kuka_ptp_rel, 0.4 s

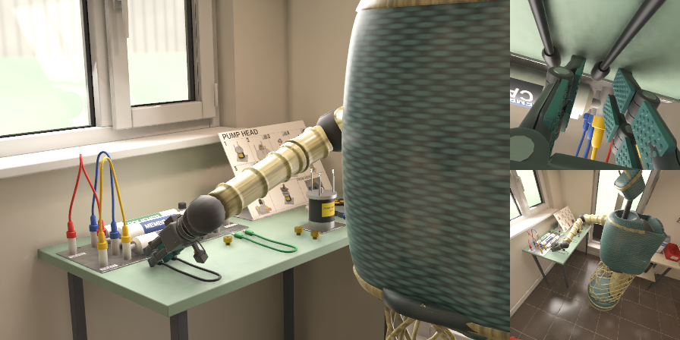R joints 69 42 79 114 10 82 103, 768 -151 811, 79 -20 -58, 25 97 0, 31. Torso joints 690. Base. Camera -200 1024 1316, 49 -85 -19, -87 -50 -2

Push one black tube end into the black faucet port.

PTP_REL {A1 0.03, A2 -0.04, A3 0.03, A4 -0.11, A5 0.05, A6 -0.12, A7 0.01}
GRIP(0.0)
